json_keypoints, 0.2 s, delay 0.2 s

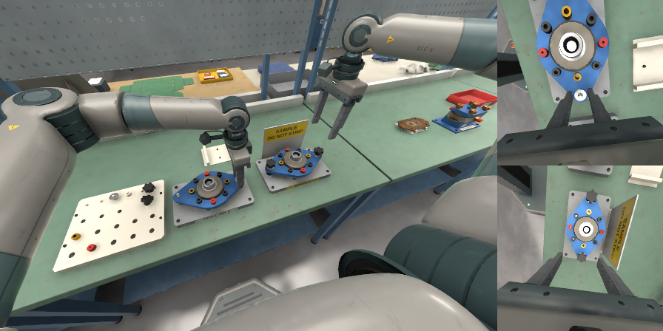R 500 -430 193, 0 0 -100, 100 0 0, 84. L 493 -115 50, 0 0 -100, 100 -1 0, 38. Base. Camera 130 -29 530, 63 -22 -74, -33 -95 0
{"right": {"points": [500.2, -430.4, 313.4, 448.1, -429.9, 193.3, 552.5, -430.1, 193.5]}, "left": {"points": [492.7, -115.0, 170.0, 521.6, -114.9, 50.0, 463.9, -114.5, 50.0]}, "base": [0.0, 0.0, 0.000]}

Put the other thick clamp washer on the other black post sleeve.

{"right": {"points": [500.5, -430.4, 313.2, 448.4, -430.1, 193.1, 552.8, -430.3, 193.3]}, "left": {"points": [497.2, -96.1, 200.0, 528.4, -96.8, 79.8, 464.8, -96.4, 80.1]}}
